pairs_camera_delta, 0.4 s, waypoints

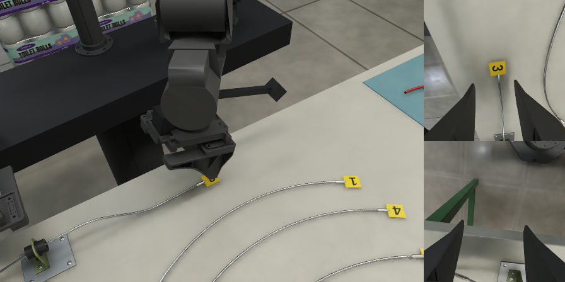R -330 107 520, 2 65 76, 85 -41 32, 75. L -9 33 552, -18 77 61, 49 61 -62, 49. Camera 476, -5 -66 -75

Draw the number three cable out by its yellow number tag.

L: position x=-2 y=+13 z=+11 rotation rx=+2.4 ry=-0.2 rz=+2.1
